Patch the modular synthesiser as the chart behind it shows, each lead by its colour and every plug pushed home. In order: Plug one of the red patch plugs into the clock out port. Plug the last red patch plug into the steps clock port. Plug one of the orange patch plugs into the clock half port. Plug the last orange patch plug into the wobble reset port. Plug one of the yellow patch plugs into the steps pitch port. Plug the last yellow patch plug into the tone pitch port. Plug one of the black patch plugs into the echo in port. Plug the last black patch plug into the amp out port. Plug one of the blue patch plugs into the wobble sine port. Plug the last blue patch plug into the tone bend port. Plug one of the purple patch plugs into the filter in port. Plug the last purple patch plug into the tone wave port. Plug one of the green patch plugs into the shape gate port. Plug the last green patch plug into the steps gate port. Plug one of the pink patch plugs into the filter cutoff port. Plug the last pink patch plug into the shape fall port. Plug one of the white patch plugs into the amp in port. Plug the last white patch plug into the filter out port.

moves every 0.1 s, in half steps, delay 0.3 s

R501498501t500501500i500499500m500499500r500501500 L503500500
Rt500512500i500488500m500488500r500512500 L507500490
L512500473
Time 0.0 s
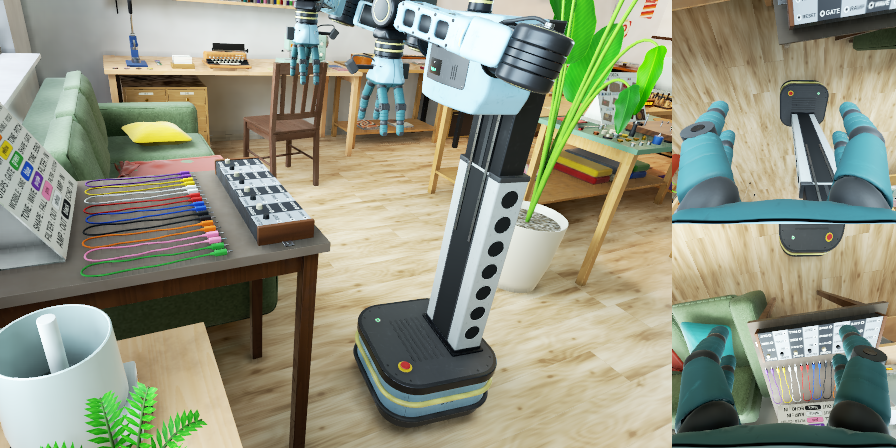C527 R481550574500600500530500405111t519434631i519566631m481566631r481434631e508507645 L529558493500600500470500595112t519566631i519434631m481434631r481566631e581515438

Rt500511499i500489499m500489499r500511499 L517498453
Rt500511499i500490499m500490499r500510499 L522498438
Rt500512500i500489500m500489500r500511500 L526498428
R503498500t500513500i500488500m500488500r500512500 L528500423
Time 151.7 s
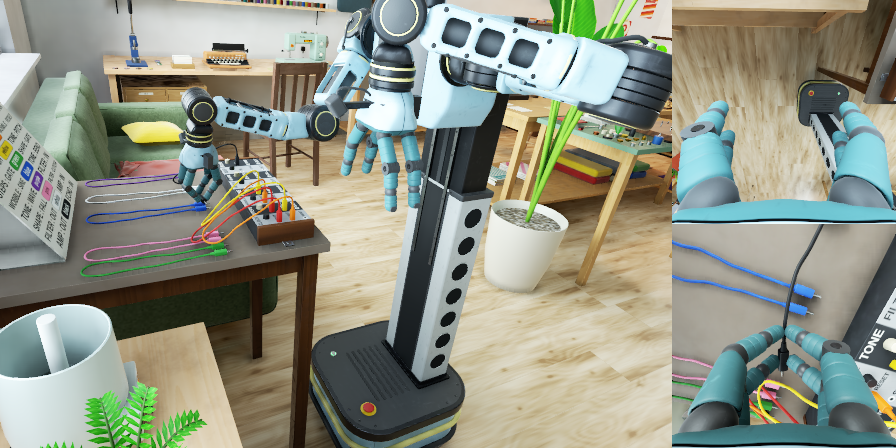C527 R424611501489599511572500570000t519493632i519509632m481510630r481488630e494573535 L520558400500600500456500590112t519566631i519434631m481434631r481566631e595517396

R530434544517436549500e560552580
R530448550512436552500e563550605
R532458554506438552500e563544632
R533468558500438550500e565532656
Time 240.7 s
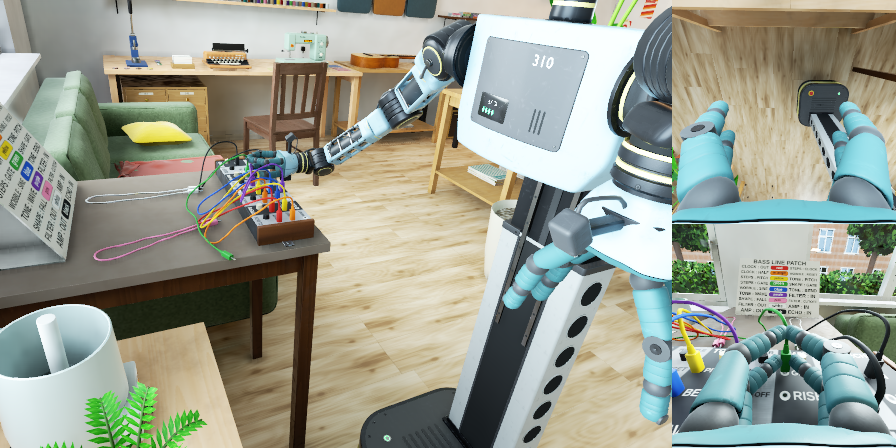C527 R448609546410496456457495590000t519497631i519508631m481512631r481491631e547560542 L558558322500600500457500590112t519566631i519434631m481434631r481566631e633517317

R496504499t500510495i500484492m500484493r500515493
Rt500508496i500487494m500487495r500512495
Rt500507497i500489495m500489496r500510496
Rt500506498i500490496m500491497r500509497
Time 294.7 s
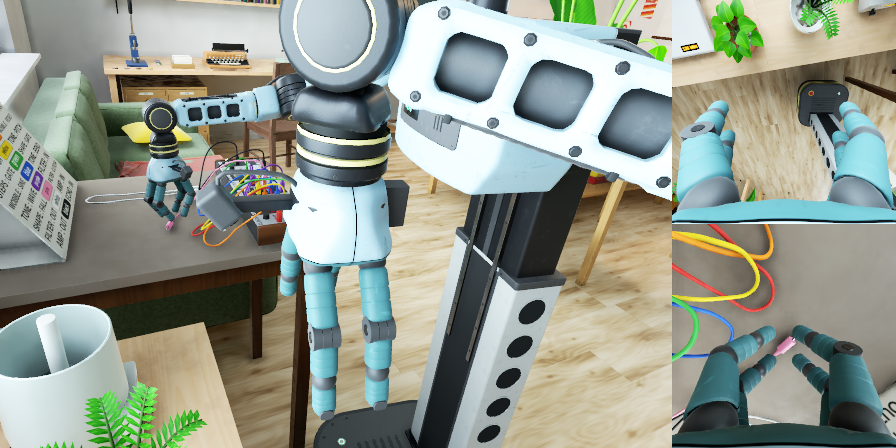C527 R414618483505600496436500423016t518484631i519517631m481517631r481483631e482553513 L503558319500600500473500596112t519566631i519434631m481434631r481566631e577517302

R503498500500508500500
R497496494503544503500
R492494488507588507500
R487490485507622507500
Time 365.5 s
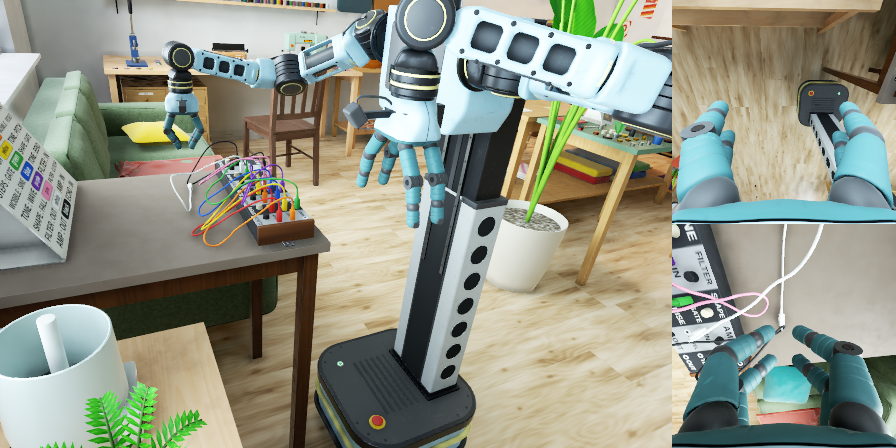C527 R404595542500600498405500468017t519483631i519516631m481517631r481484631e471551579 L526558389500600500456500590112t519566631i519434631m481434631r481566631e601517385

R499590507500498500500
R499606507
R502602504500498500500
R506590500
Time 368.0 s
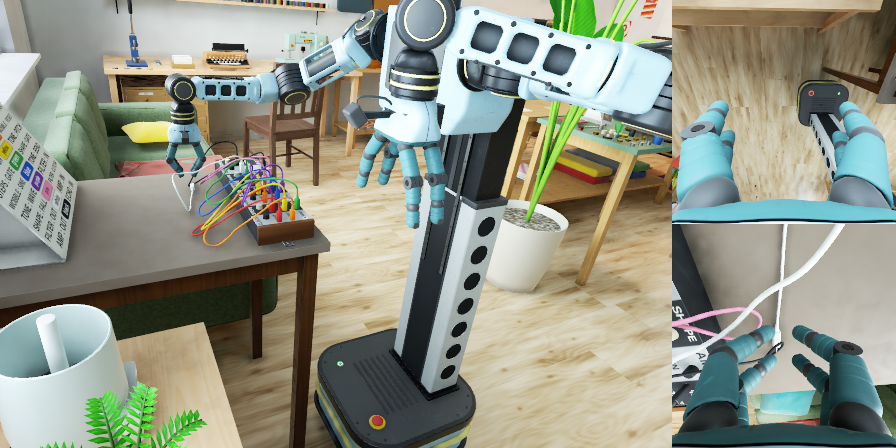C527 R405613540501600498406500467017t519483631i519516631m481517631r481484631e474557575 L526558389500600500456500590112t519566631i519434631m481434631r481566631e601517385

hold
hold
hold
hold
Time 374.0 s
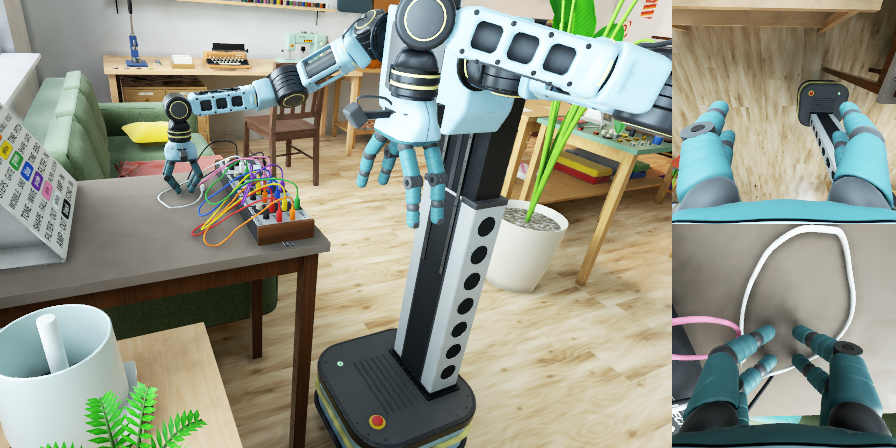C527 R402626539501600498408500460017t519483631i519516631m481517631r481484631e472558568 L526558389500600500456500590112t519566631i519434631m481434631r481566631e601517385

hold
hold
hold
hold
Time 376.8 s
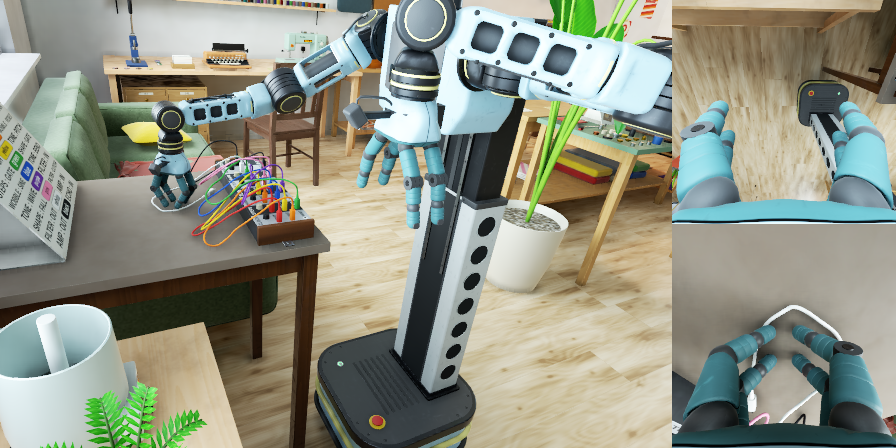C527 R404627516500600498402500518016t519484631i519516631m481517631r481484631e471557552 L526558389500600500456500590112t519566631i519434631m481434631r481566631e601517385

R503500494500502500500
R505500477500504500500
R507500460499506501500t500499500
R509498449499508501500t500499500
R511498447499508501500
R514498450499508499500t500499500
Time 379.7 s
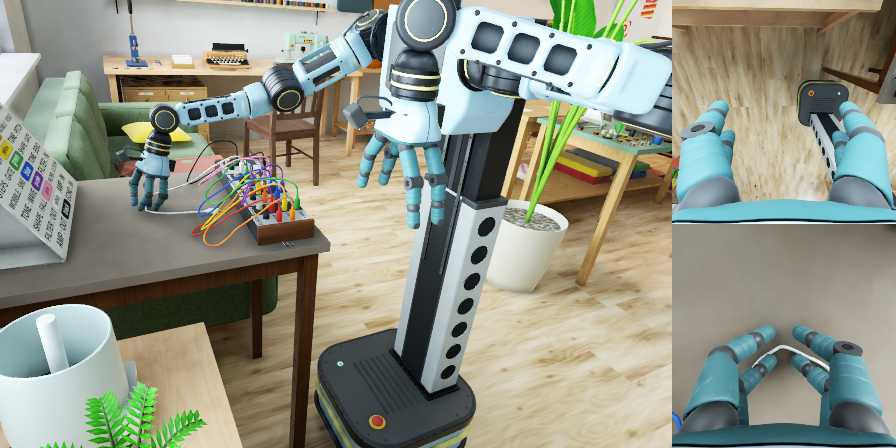C527 R388625505476594476431500572016t519483631i519516631m481516631r481484631e470555546 L526558389500600500456500590112t519566631i519434631m481434631r481566631e601517385

R465498517488522519500
R471498514491518516500
R483500509495512509500
R492500506
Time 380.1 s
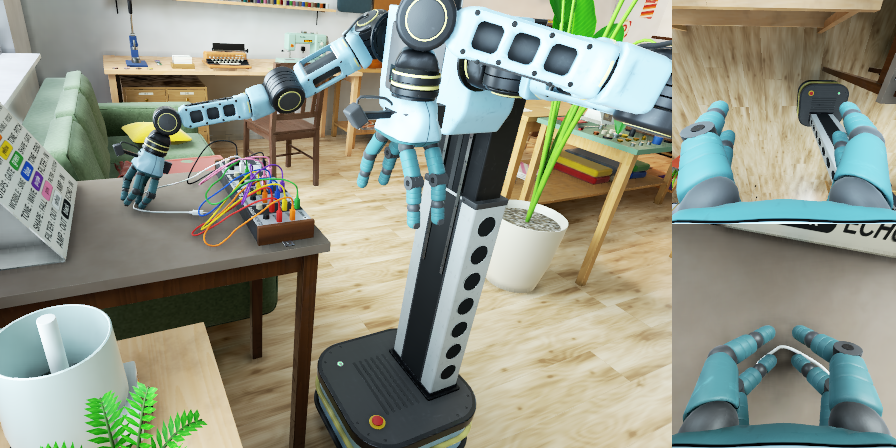C527 R379624508461588473443500582016t519483631i519516631m481516631r481484631e471556548 L526558389500600500456500590112t519566631i519434631m481434631r481566631e601517385

Rm500501500
hold
hold
hold
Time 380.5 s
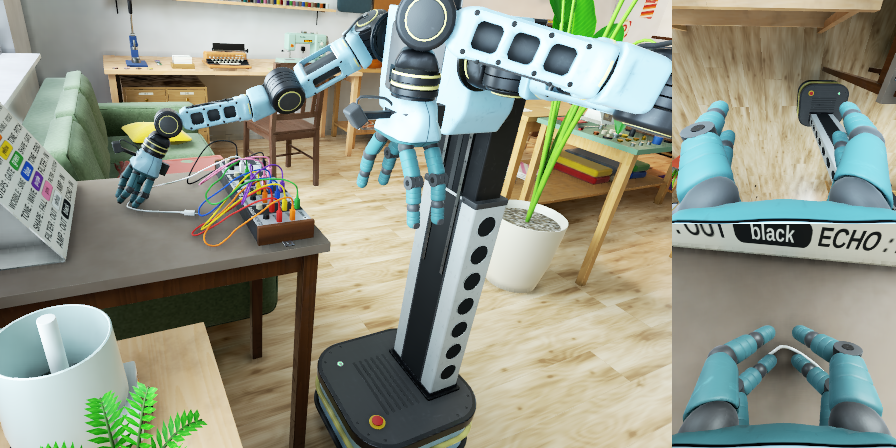C527 R376624509455585473449500586016t519483631i519516631m481516631r481484631e471557548 L526558389500600500456500590112t519566631i519434631m481434631r481566631e601517385

hold
R511494500501502499500
R523486496503506494500r500500499e511518524
R539476493504514487500
R555466491505520480500r500499500
R569466488507526471500r500500501
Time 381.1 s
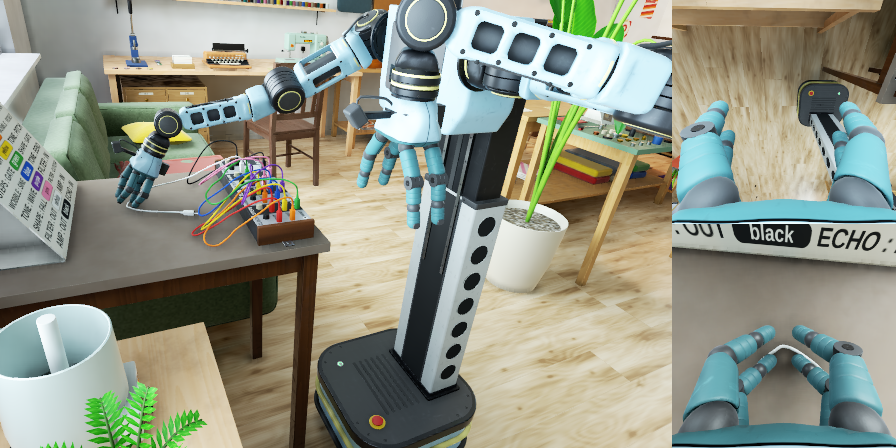C527 R376624509455585473450500586016t519483631i519516631m481517631r481484631e471557549 L526558389500600500456500590112t519566631i519434631m481434631r481566631e601517385

R580468484510532466500
R584476483511536461500
R587484483513538457500
R583494484511536459500
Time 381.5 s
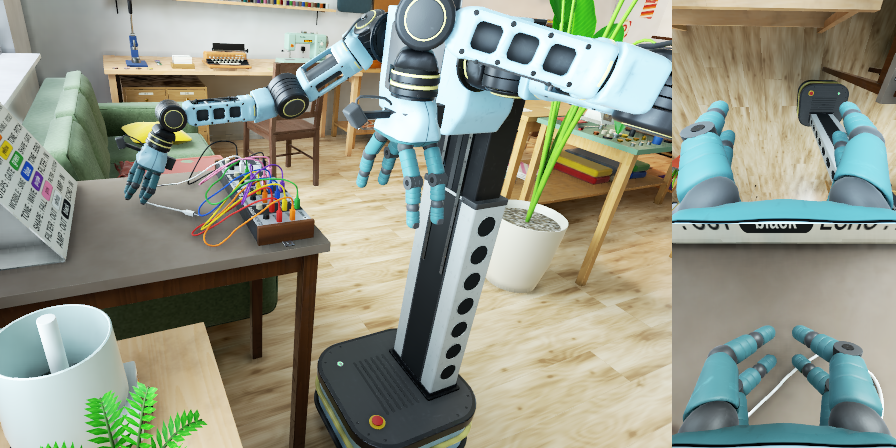C527 R384620508461590480458502591016t519483631i519516631m481517631r481483631e474561554 L526558389500600500456500590112t519566631i519434631m481434631r481566631e601517385

R575498487511534461500
R561504491510530466500
R546504494509526470500
R531502496506518479500
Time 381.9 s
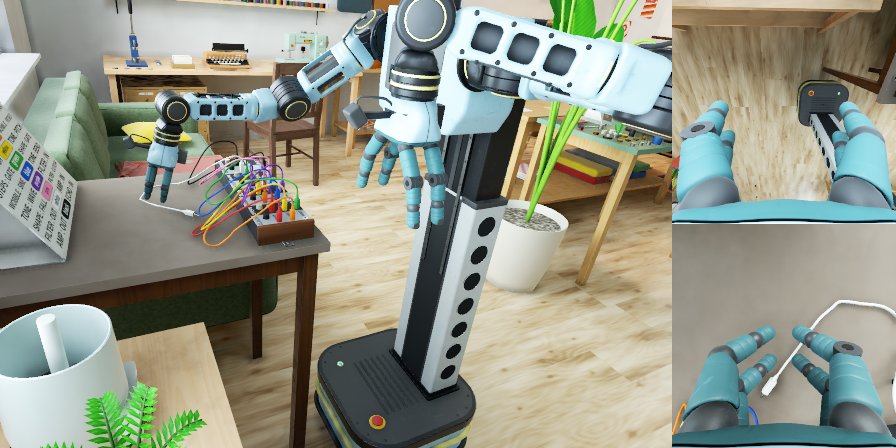C527 R398617505479597492479503598016t519483631i519516631m481517631r481484632e475562551 L526558389500600500456500590112t519566631i519434631m481434631r481566631e601517385

hold
hold
hold
hold
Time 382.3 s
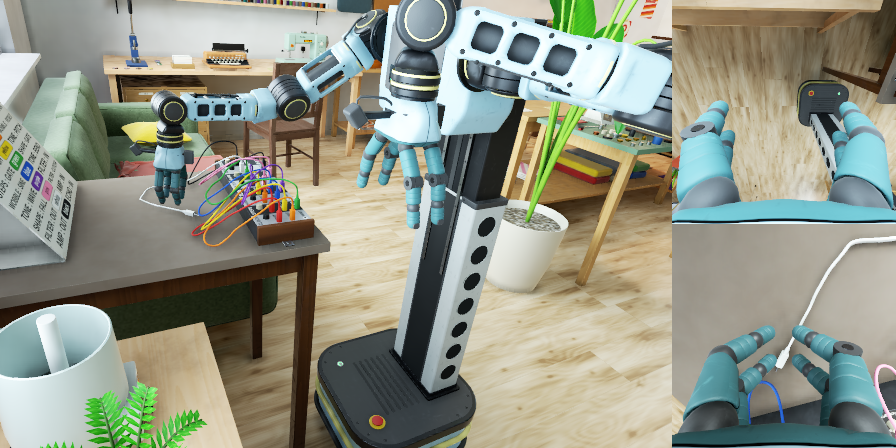C527 R407618504496600500495500600016t519483631i519516631m481517631r481484632e474560546 L526558389500600500456500590112t519566631i519434631m481434631r481566631e601517385

R507504504499514501500
R514508505497530500500
R522512509499542499500
R524512509499546499500
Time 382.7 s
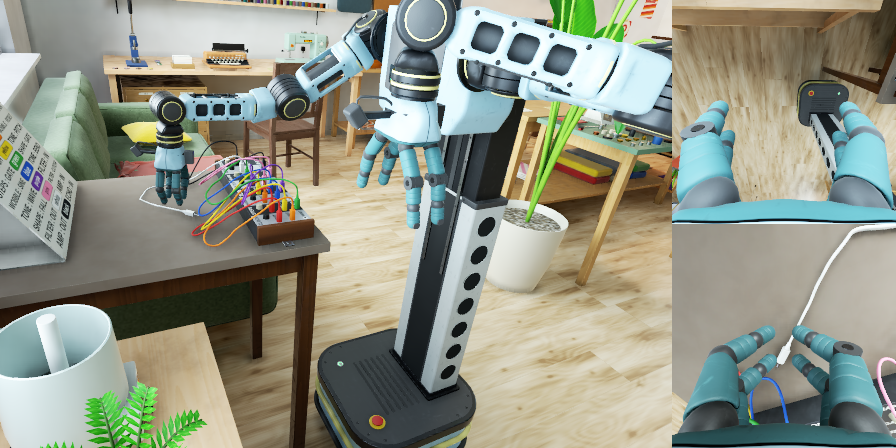C527 R408618504498600500496500600016t519483631i519516631m481517631r481484632e474560545 L526558389500600500456500590112t519566631i519434631m481434631r481566631e601517385

R524512509500546500500
R522514509500544500500
R513522507500530500500
R507534504
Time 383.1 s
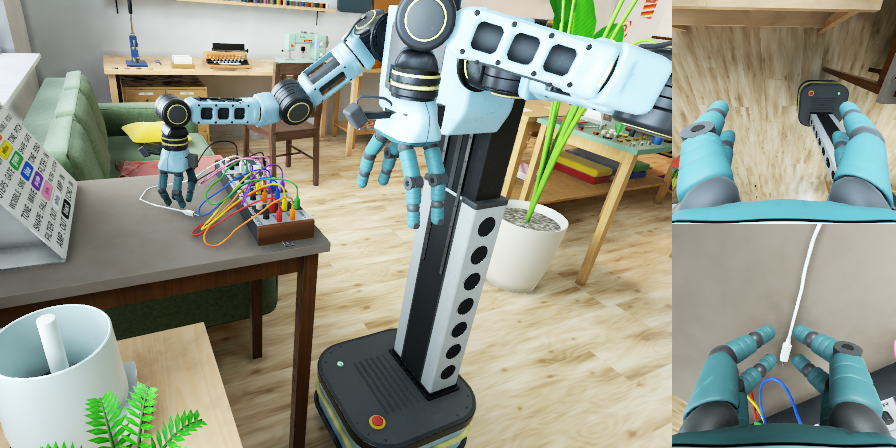C527 R411620504498600500519500598016t519483631i519516631m481517631r481484632e476563546 L526558389500600500456500590112t519566631i519434631m481434631r481566631e601517385

R503542503
R501542501500502500500t500505500i500496500m500495500r500506500
R500530503
R502520504t500505500i500495500m500495500r500505500
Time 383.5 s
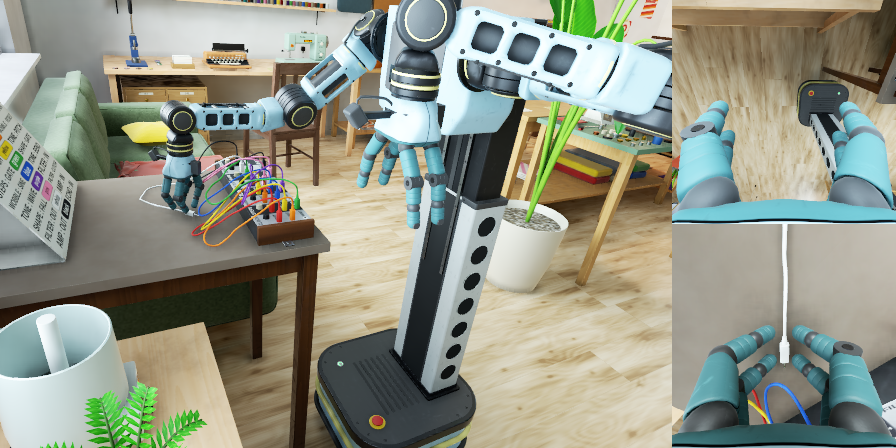C527 R413624505498600500535500594016t519483631i519516631m481517631r481484632e479566547 L526558389500600500456500590112t519566631i519434631m481434631r481566631e601517385

Rt500505500i500495500m500495500r500506500
Rt500505500i500495500m500495500
Rt500505500i500495500
Rt500505500i500495500m500495500r500506500
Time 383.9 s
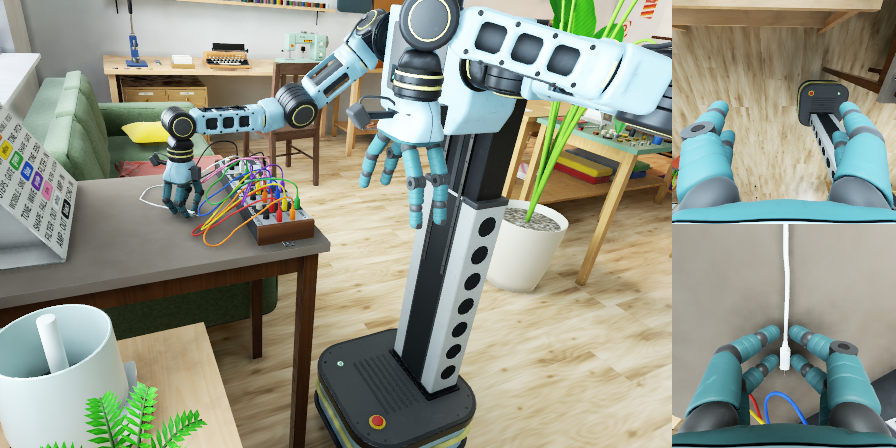C527 R413627505498600500536501593007t519489631i519512631m481515631r481486631e478565545 L527558389499600500456500590112t519566631i519434631m481434631r481566631e601517385

Rt500506500i500495500
Rt500506499i500494499m500499499r500507499
Rt500506499i500493499r500502499
Rt500508496i500490495m500491496r500510496
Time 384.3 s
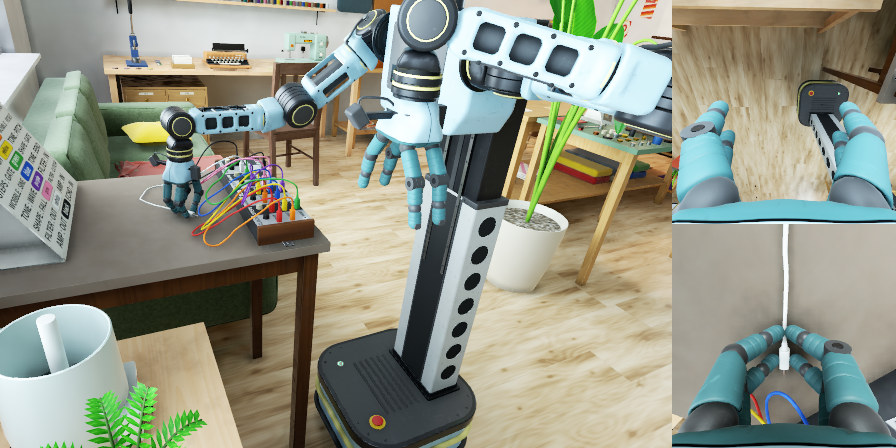C527 R413627505498600499536501593000t518493632i519509632m481513631r481487632e478565545 L526558389500600500456500590112t519566631i519434631m481434631r481566631e601517385

R503510508t500515492i500478489m500479491r500521490e500500508
R503496508t500522486i500468480m500469483r500530482e498500511
R502476507t500523486i500467478m500468482r500532481
R503458506
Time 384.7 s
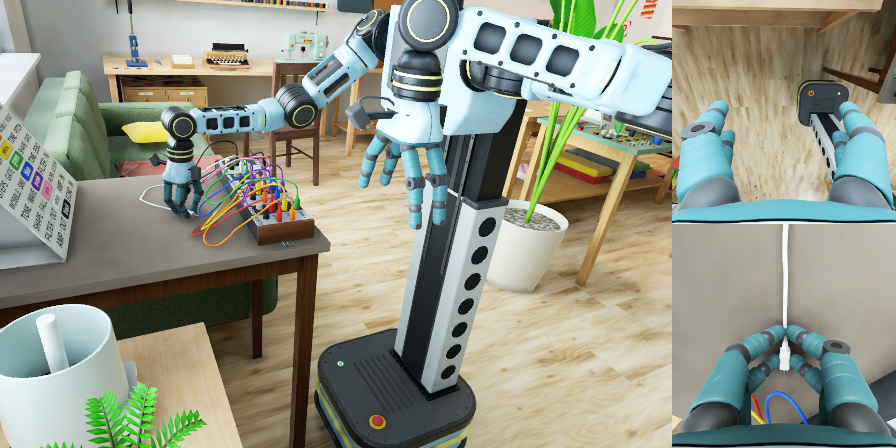C527 R413627505497600500536501593000t518494632i519509632m481513631r481489631e478565545 L527558389500600500456500590112t519566631i519434631m481434631r481566631e601517385

R503456503
hold
R503490503m500469481
hold
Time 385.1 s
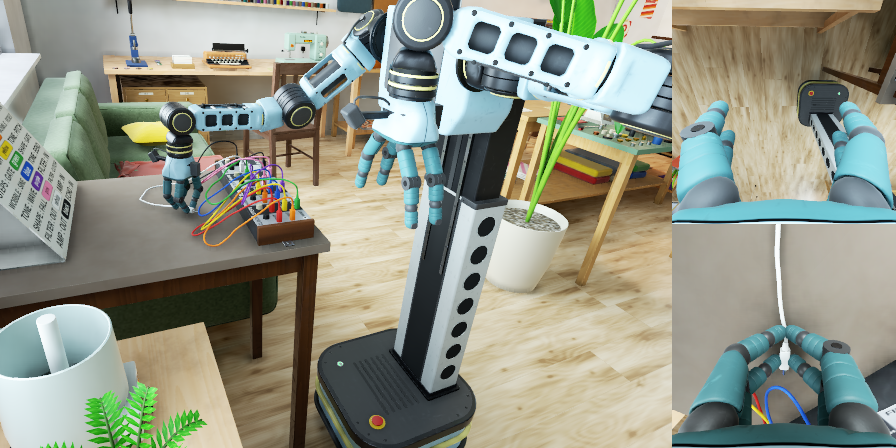C527 R413623505498600500536500593000t519495632i519508632m481511631r481490631e478566547 L525558389500600500456500590112t519566631i519434631m481434631r481566631e601517385

hold
hold
hold
R503476503
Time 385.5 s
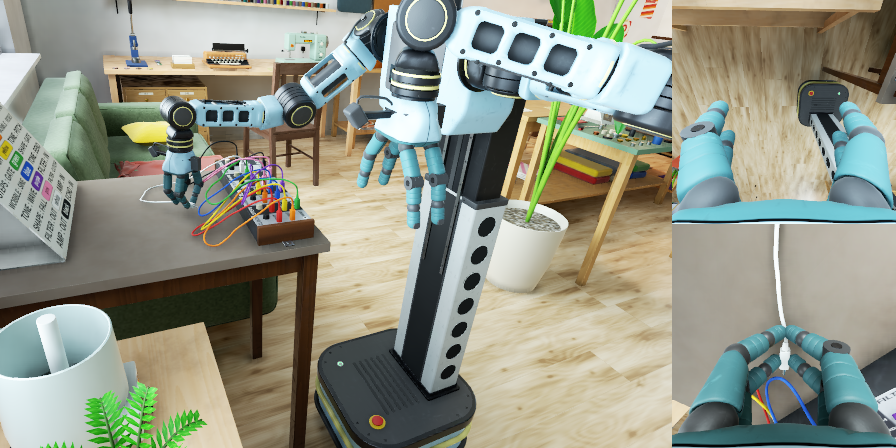C527 R413621505498600500536500593000t519495632i519508632m481511631r481490631e478566548 L526558389500600500456500590112t519566631i519434631m481434631r481566631e601517385

R503450503500498503500
R510420507499488518500
R522406512499476537500
R535404519498464552500
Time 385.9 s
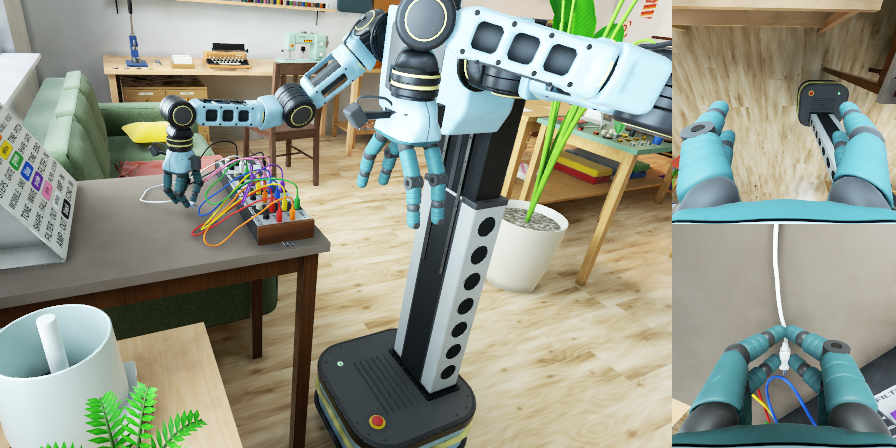C527 R413619505498600500536500593000t519495632i519508632m481511631r481490631e478566548 L526558389500600500456500590112t519566631i519434631m481434631r481566631e601517385

R542408523492458558500e549538606
R546418524489456558500e554528615
R546428524487454559500
R546438527485452557500
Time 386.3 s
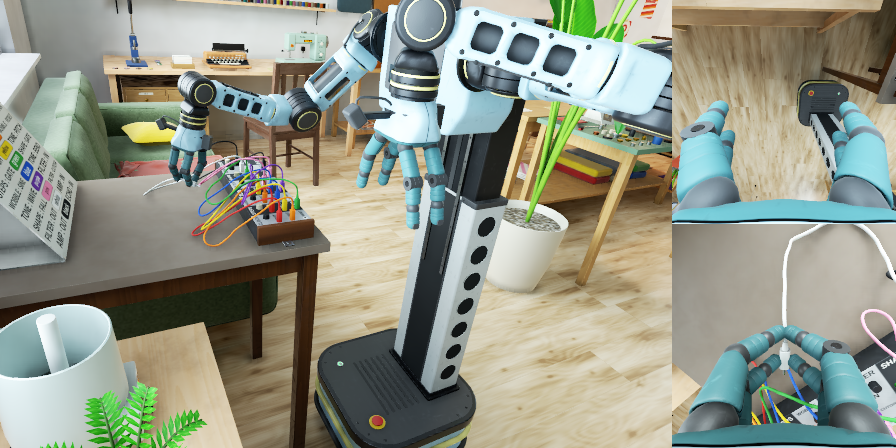C527 R416604507477597498522507597000t519495632i519507631m481511631r481490631e482570556 L526558389500600500456500590112t519566631i519434631m481434631r481566631e601517385

R549444529482452557500
R555452535481450556500
R558458538481450556500
R564464540481452556500
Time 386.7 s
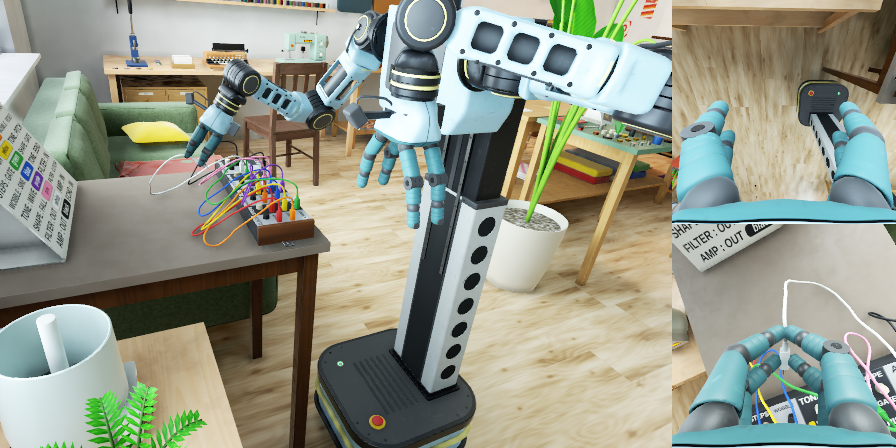C527 R422592511448583481492517598000t518495632i519507631m481511631r481490631e492574576 L526558389500600500456500590112t519566631i519434631m481434631r481566631e601517385

R567470543479452557500
R572476545480456560500
R577482552480460563500
R584488559478470564500
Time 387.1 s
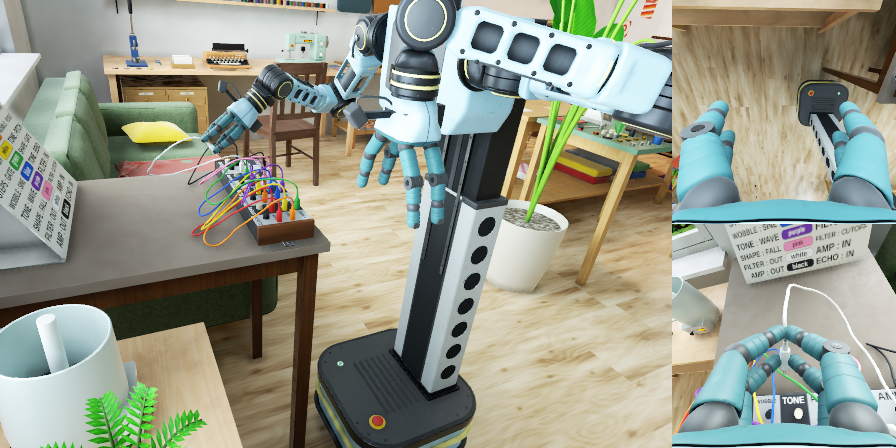C527 R431584516434560456459520589000t518495632i519507631m481511631r481490631e508570599 L526558389500600500456500590112t519566631i519434631m481434631r481566631e601517385

R592494566477482566500
R600504571478502562500
R606512574481520556500
R600528569487532537500
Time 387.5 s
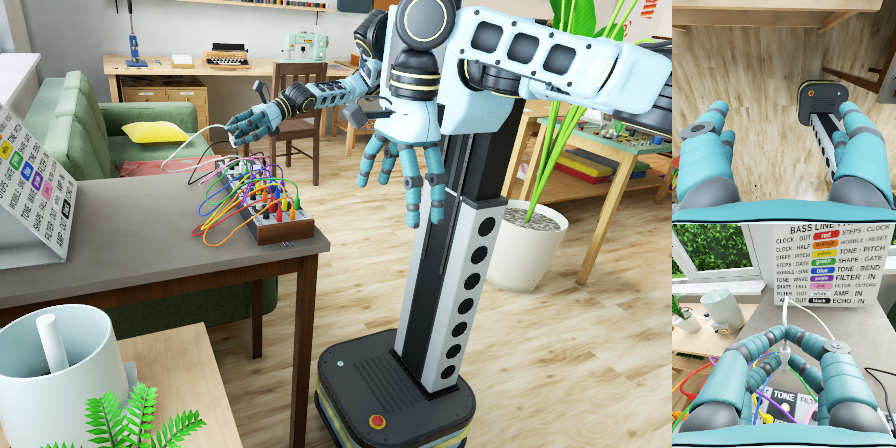C527 R444581524430529435435511576000t518495632i519507631m481511631r481490631e533557613 L526558389500600500456500590112t519566631i519434631m481434631r481566631e601517385

R589540560494536521500e661490365
R570564548497532509500e631506341
R549594532500528503500e589526345
R532610516500520497500e538538383
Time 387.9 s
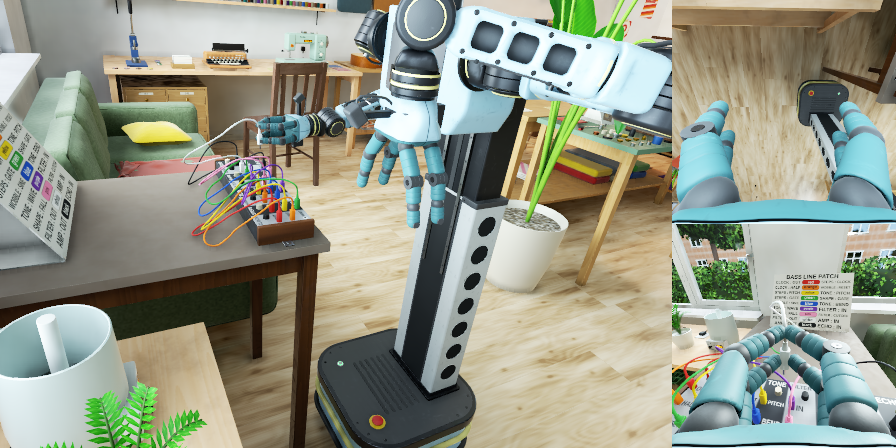C527 R460583536419502442442501581000t518495632i519507631m481511631r481490631e564553604 L526558389500600500456500590112t519566631i519434631m481434631r481566631e601517385

R516600506500512497500
R507574504
hold
R502518504
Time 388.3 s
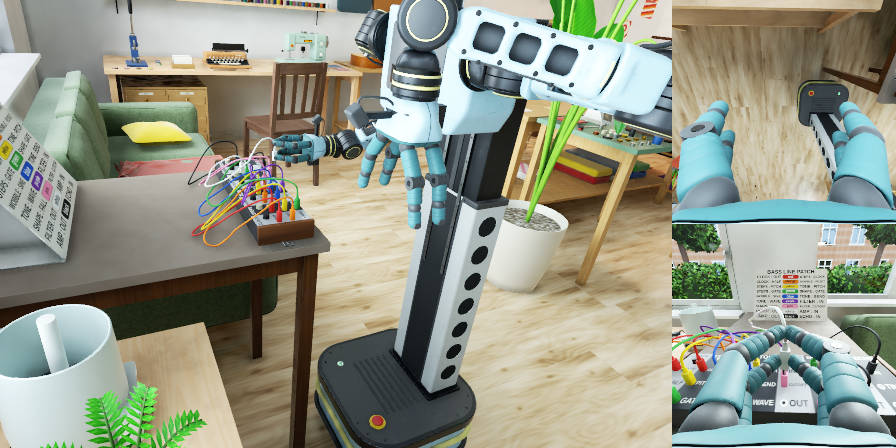C527 R468597541411500455455500589000t518495632i519507631m481511631r481490631e581556580 L526558389500600500456500590112t519566631i519434631m481434631r481566631e601517385

hold
hold
hold
hold
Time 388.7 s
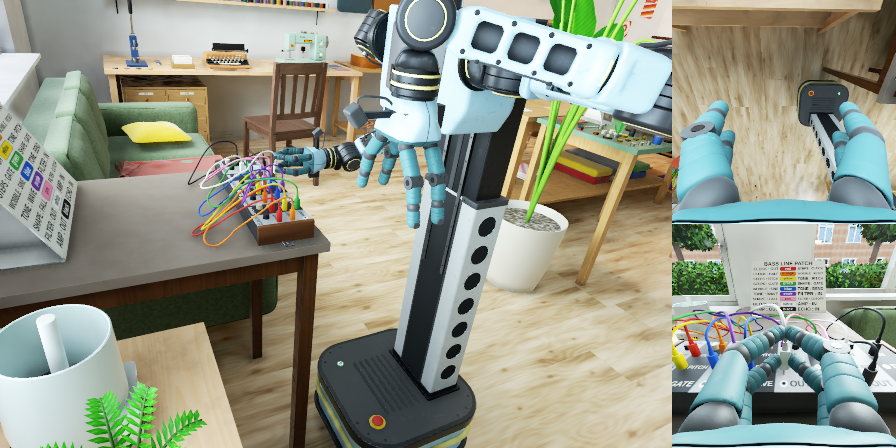C527 R469604542410500456456500590000t518495632i519507631m481511631r481490631e579560576 L526558389500600500456500590112t519566631i519434631m481434631r481566631e601517385

hold
R499500501
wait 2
R500502500
R500504500
R500508500500500503500
R500512500502500507500
R500514500
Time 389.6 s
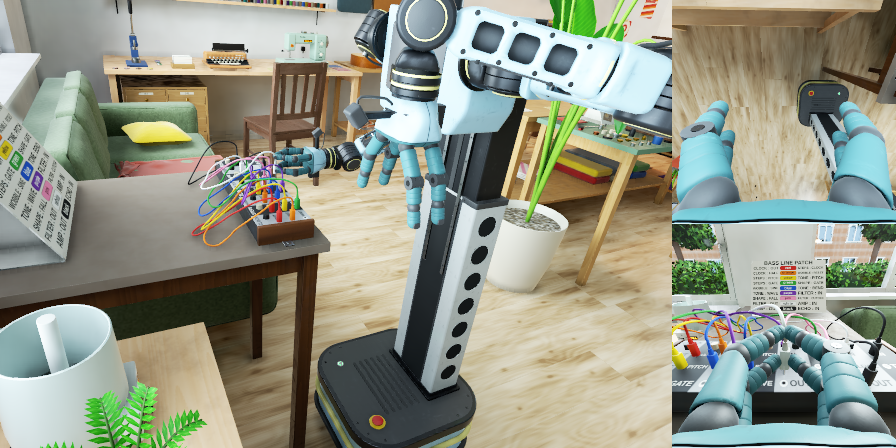C527 R469604542410500456456500590000t518495632i519507631m481511631r481490631e579560576 L526558389500600500456500590112t519566631i519434631m481434631r481566631e601517385

R500514500502500507500
R501514499502500504500
R500516500
R500514500501500501500
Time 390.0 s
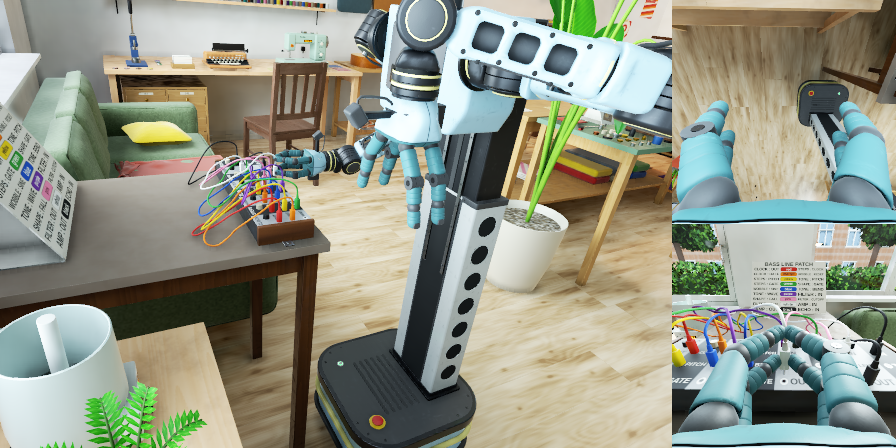C527 R469606541410498456456498590000t518495632i519507631m481511631r481490631e578561575 L526558389500600500456500590112t519566631i519434631m481434631r481566631e601517385

R500514503
R500516503
R500518503
R499500501
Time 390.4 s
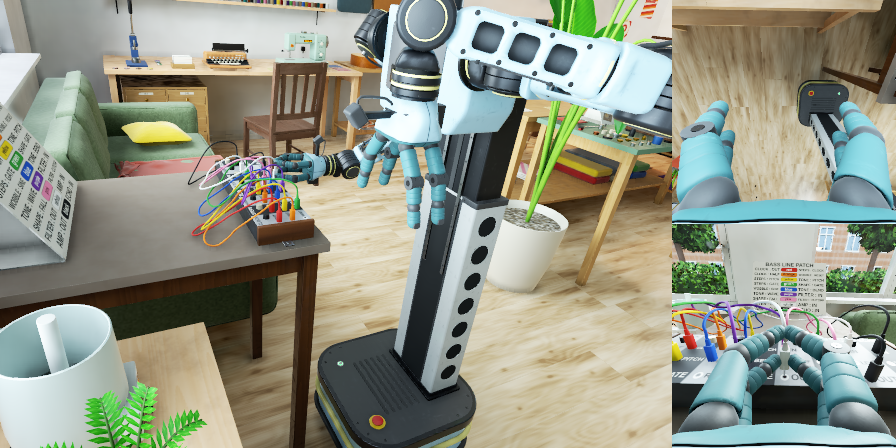C527 R469608541410497456456497590000t518495632i519507631m481511631r481490631e577563574 L526558389500600500456500590112t519566631i519434631m481434631r481566631e601517385

hold
hold
hold
R500502503500500500500
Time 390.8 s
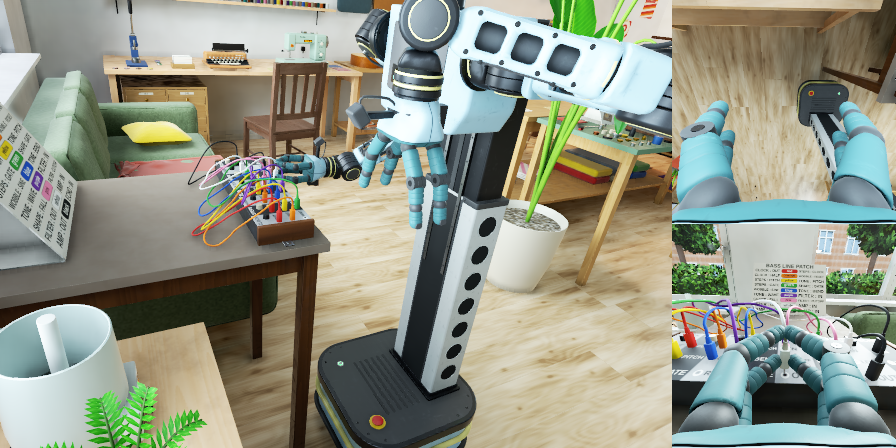C527 R469609541410495456456496590000t518495632i519507631m481511631r481490631e577564574 L527558389499600500456500590112t519566631i519434631m481434631r481566631e601517385

hold
R500502503
R500500503
R500498503
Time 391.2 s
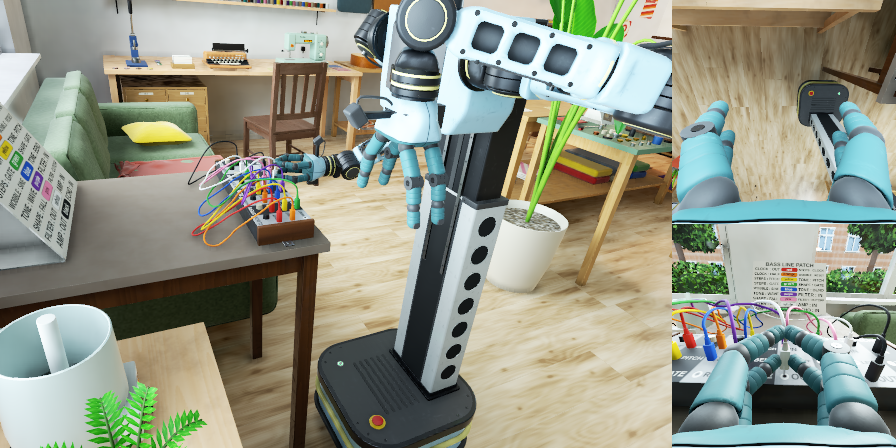C527 R469608541410496456456496590000t518495632i519507631m481511631r481490631e577563574 L526558389500600500456500590112t519566631i519434631m481434631r481566631e601517385

R500494503
R502496504
R503498506
R503504506
R502510504
